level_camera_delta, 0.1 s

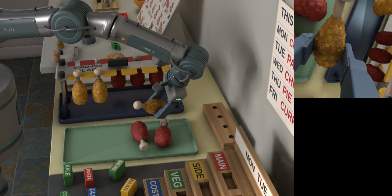R 8 803 1320, -46 77 45, -23 -59 78, 50. Camera 912, -1 52 86, 100 2 0

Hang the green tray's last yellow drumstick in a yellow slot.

R469496523501530527495
